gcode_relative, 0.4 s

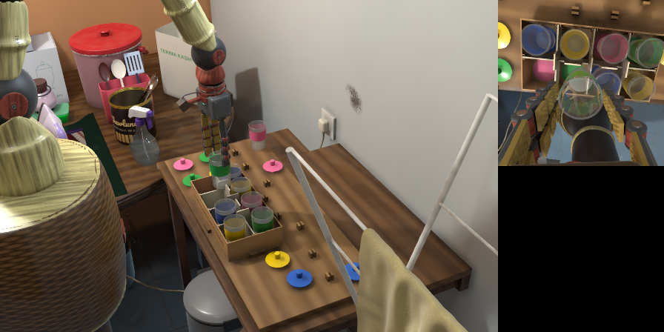R 469 190 233, 0 -1 -100, 28 -96 1, 55. Base. Camera 253 -1131 1085, 18 81 -56, 97 -25 -5

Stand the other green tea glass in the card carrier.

G91 G1 X-12.5 Y10.0 Z-9.3 A0.0 B0.0 C0.0 S49.0
